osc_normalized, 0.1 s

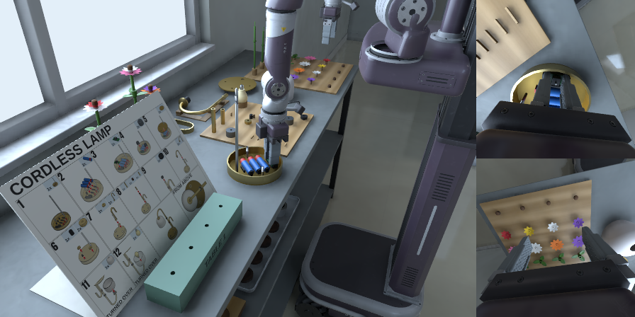R 340 -413 988, 0 0 -100, 0 100 0, 94. L 319 290 827, 0 -1 -100, -71 70 0, 22. Base. Camera 25 1161 1421, 35 -76 -55, -91 -42 0

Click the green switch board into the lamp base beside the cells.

[0.000, 0.000, 0.000, 0.000, 0.000, 0.000, -1.00, 0.002, -0.005, 0.068, 0.000, 0.000, 0.000, 0.54, 0.000, 0.000, 0.000]
